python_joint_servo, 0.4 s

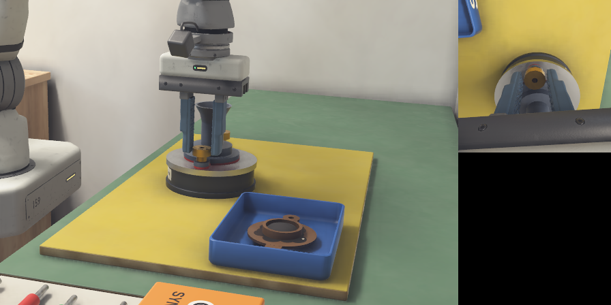R joints 28 20 100 0 59 -115, 510 -243 85, 0 0 -100, -100 5 0, 29. Torso joints 382. Camera 694 -1129 325, -16 95 -27, 98 18 4
arm.servo_j([0.495, 0.352, 1.754, -0.002, 1.034, -2.011])
arm.gripper.move(0.029)
torso.move(0.382)

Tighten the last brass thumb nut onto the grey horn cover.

arm.servo_j([0.494, 0.348, 1.757, -0.003, 1.028, -2.716])
